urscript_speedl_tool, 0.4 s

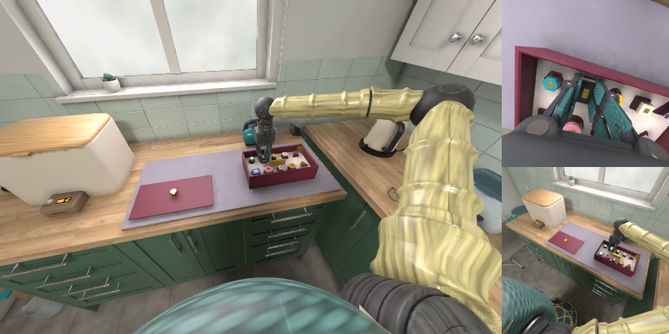R 58 500 627, 0 100 0, 98 0 22, 21. Base. Head -20 42. Camera 582, 0 67 74, 100 0 0

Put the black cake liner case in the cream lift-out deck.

speedl(in_tool([-0.002, 0.000, 0.000, 0.00, 0.00, 0.00]), a=5)
rq_move(172)
set_base([0.000, 0.000, 0.000])
set_head([0.00, 0.00])
